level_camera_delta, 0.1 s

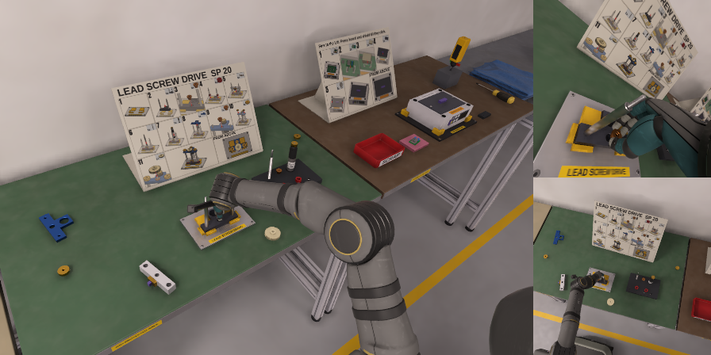R -62 741 677, 0 100 0, -11 0 99, 11, tips 12 28 104, 20 51 106, 5 51 105. Base. Camera 788, 6 66 75, 100 -9 0

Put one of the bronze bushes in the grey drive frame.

R500507499500500500489t501509497i499496499m500495498 B500500500
